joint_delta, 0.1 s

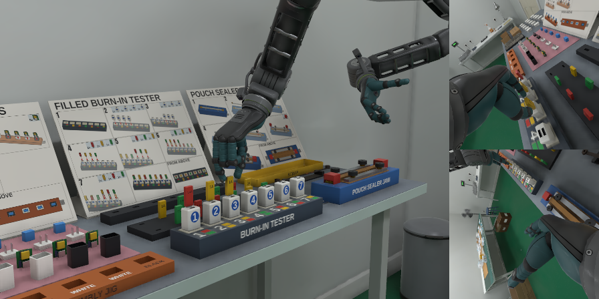R joints -53 16 -16 126 63 -88 18, -13 -21 257, -84 54 2, 38 62 -68, 96, tips 15 -12 123, 21 106 124, 4 106 125, -13 107 122. L joints -4 80 -58 118 6 -72 140, 263 472 131, 1 2 -100, -39 -92 -2, 15, tips 15 -26 124, 15 -68 126, 7 -43 73, -10 -40 66. Torso joints 594. Base. Camera -150 1523 391, 37 -91 -18, -93 -37 0

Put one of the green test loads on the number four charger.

R500500501501501500500500t500500500i500500500m500500500r500500500 L507511506538493481478501t500500500i500500500m500500500r500500500 B500500500
